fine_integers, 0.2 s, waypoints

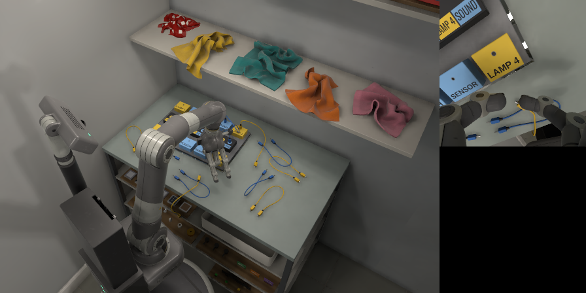R 496 135 69, -9 -1 -100, -30 -95 3, 18, tips 0 -22 158, 30 124 157, 0 20 160, -30 125 157. Base. Camera -233 -691 1381, 46 48 -74, 73 -69 0
49602,13478,6944,30820,-4773,-1355,1816,0,-2180,15802,3034,12450,15700,0,1966,15969,-3034,12513,15663,0,0,0

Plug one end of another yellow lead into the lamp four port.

47119,13111,6330,31100,-174,-615,1881,0,-2219,15821,3034,12499,15638,0,2004,15987,-3034,12512,15666,4,0,-2
